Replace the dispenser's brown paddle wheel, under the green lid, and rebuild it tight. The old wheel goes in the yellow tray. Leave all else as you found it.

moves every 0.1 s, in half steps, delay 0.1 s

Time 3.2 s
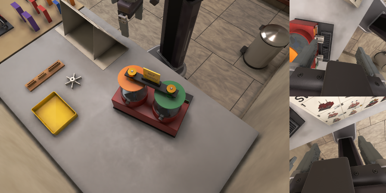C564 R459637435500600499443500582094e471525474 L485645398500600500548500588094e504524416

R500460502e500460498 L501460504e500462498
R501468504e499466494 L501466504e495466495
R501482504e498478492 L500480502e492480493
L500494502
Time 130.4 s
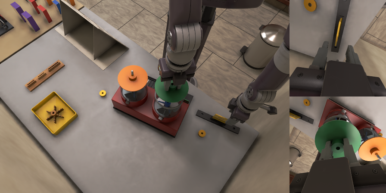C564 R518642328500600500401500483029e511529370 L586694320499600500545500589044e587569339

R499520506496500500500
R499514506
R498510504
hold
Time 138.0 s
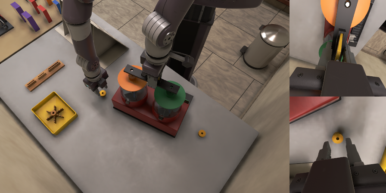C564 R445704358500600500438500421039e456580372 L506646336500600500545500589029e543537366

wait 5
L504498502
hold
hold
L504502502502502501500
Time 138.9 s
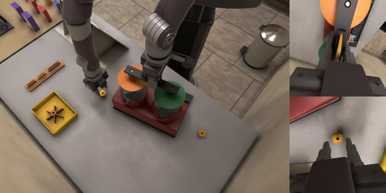C564 R445704358500600500438500421039e456580372 L506647336500600500545500589029e543538366

L504510502
L504518502
L504522502
L502520501
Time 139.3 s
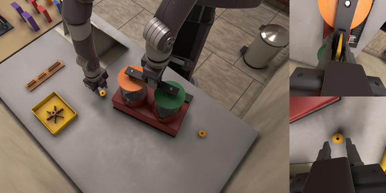C564 R445704358500600500438500421039e456580372 L506650336500600501546499589029e542540365

L504514502
hold
hold
hold
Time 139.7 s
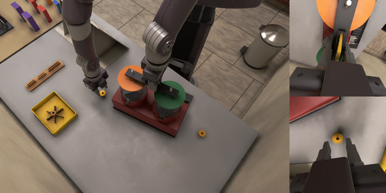C564 R445704358500600500438500421039e456579372 L506652336500600500546500589029e542542365

L504500502502500501516
hold
hold
hold
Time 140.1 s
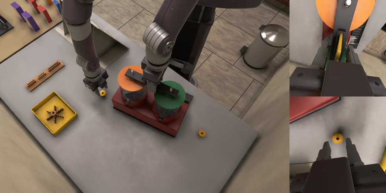C564 R445704358500600500438500421039e456580372 L506653336501600501546499589045e542542364

L502488501
L502470501
L504442502
L504416502
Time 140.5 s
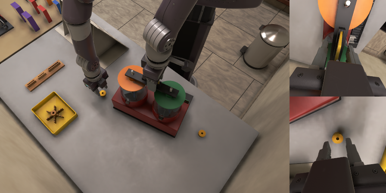C564 R445704358500600500438500421039e456579372 L506648336500600501546499589045e542540365

L509408500500496500494
L519422494500492500500
L535452484500484500500
L553494476501474498500
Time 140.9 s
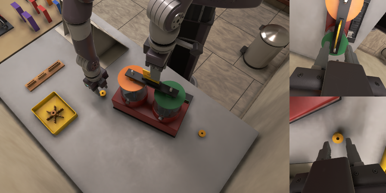C564 R445704358500600500438500421039e456580372 L509631334499600500542500591039e548528369

L564524468501466498500
L565538466500464500500
L567544467500464500500
L567546469498464499500
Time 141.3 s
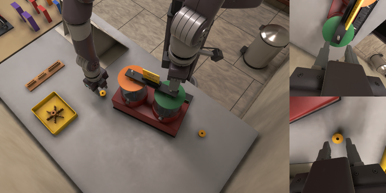C564 R445704357500600500438500421039e456580372 L522637327499600501518499598039e554528364

L565546470498464499500
L565548470498464499500
L560554470498464499500
L557562473498464499500
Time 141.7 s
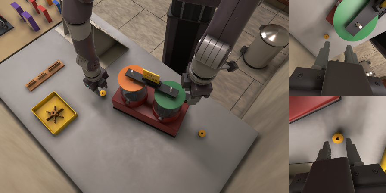C564 R445704358500600500438500421039e456580372 L536648320500600501490499599039e559534357

L552576477500466500500
L542586479498468499500
L539594482498468499500
L536598483497466501500
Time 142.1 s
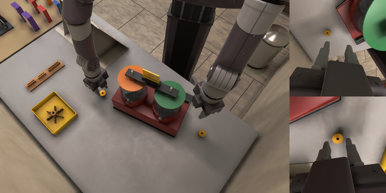C564 R445704357500600500438500421039e456579372 L546665315500600501464499593039e562546348

L535598484497468501500
L535598484498468499500
L535598484498468499500
L533596483497470501500
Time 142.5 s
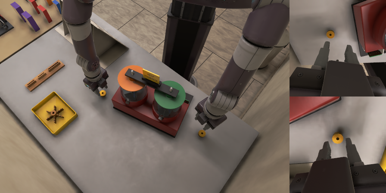C564 R445704358500600500438500421039e456579372 L554688311500600501441499581039e565565341

L528582485497474501500
L522560491497480501500
L513532496497490501500
L505512498498496499500e505520507
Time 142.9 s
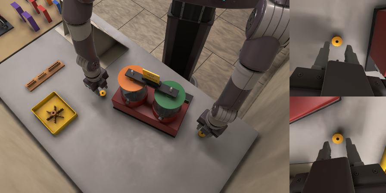C564 R445704357500600500438500421039e456579372 L560704309499600501428499569039e569583338

hold
hold
hold
hold
hold
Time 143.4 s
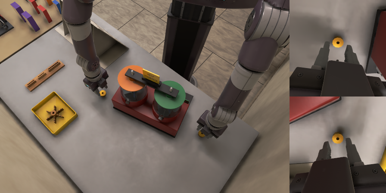C564 R445704358500600500438500421039e456579372 L560705308500600500427500569039e570585339

L499498502
hold
hold
hold
R502510501 L502510501
